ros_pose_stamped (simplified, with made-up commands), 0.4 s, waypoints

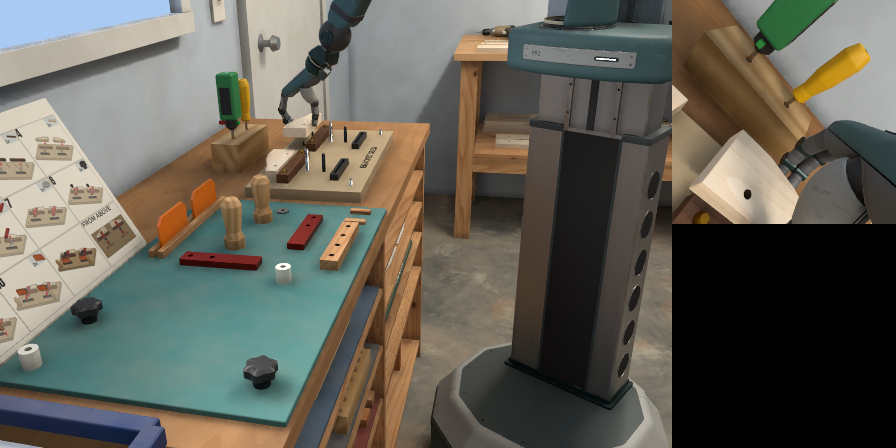R 209 -621 885, -17 -2 -99, 44 -90 -6, 47, tips 15 15 124, 23 77 125, 6 76 125. Base. Camera 1287 572 1284, -65 -65 -39, -70 71 -3
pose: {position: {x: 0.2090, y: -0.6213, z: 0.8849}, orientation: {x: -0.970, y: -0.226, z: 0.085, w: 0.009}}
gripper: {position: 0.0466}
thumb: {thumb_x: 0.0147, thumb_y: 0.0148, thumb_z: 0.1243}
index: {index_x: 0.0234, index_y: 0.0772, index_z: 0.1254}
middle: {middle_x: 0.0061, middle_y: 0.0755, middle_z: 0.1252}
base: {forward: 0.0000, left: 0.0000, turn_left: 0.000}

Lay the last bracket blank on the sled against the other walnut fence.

pose: {position: {x: 0.1982, y: -0.6391, z: 0.8746}, orientation: {x: -0.971, y: -0.224, z: 0.084, w: 0.006}}
gripper: {position: 0.0323}
thumb: {thumb_x: 0.0161, thumb_y: 0.0417, thumb_z: 0.1183}
index: {index_x: 0.0228, index_y: 0.0627, index_z: 0.1224}
middle: {middle_x: 0.0063, middle_y: 0.0610, middle_z: 0.1212}
base: {forward: 0.0002, left: 0.0000, turn_left: -0.001}
